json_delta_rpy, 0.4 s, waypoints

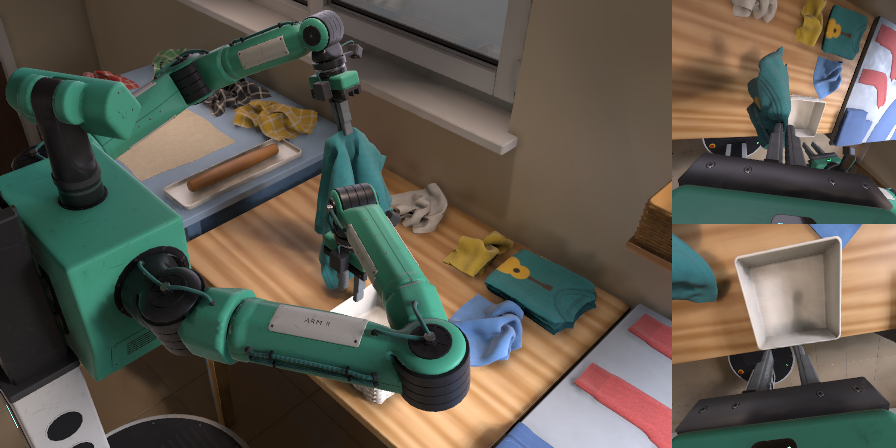R 418 -278 208, -1 1 -100, 0 -100 -1, 32. L 606 -58 403, 0 -34 -94, 0 -94 34, 4. Base. Camera -236 -945 1114, 53 58 -62, 74 -68 0

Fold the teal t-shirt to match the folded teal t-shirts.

{"right": {"position": {"x": 15.0, "y": 18.8, "z": 0.3}, "rotation": {"roll": -0.1, "pitch": -0.1, "yaw": 0.0}}, "left": {"position": {"x": -0.2, "y": 70.3, "z": -60.3}, "rotation": {"roll": 0.0, "pitch": 0.1, "yaw": 0.0}, "grip": 0.00}, "base": {"forward": 0.0, "left": 0.1, "turn_left": 0.0}}
